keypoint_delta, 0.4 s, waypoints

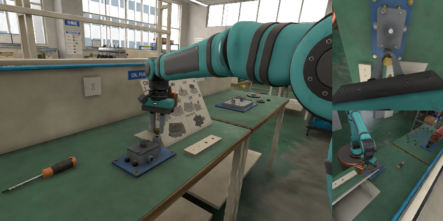R -22 287 713, 0 100 0, -93 0 37, 23. Camera 390, 1 28 96, 100 -4 0

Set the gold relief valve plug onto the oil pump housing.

R499509501491500503508500496
